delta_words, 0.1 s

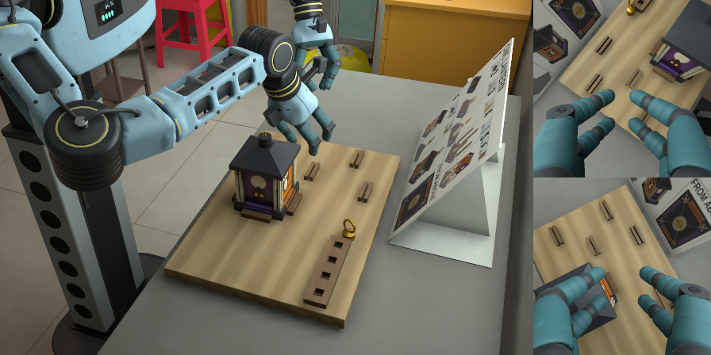R 59 585 856, 32 90 29, 66 0 -75, 37, tips 19 -26 131, 19 27 131, -19 27 131, -19 -26 131. L 90 600 1069, 12 87 -49, -97 0 -23, 15, tips 19 15 131, 19 -15 131, -19 -16 131, -19 15 131. Base. Camera 798, -2 62 78, 100 3 0

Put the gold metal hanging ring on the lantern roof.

R right 47 down 40 near 33 ccw 12 open 1i500500500m500500500r500501500 L right 0 tipaway 0 open 1t500500500i500500500m500500500r500501500 B500500500
